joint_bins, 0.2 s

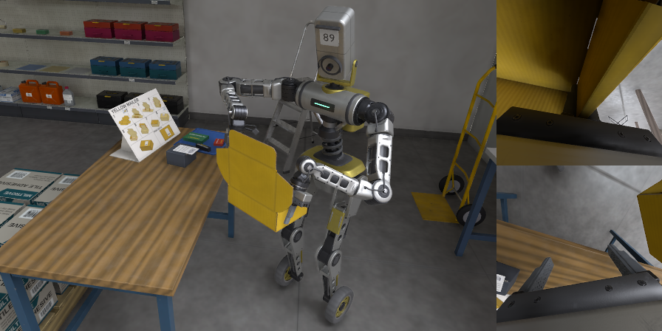R joints 84 62 -92 123 76 -85 82, 389 -241 981, 13 -4 -99, 34 94 0, 103. L joints 33 27 -37 107 26 -96 41, 499 161 930, 44 0 -90, 1 100 0, 9. Torso joints 473. Base. Camera 1350 824 1723, -62 -62 -48, -72 70 3

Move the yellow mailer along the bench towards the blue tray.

128 128 128 128 128 128 128 239 128 128 128 128 128 128 128 18 128 102 128 120
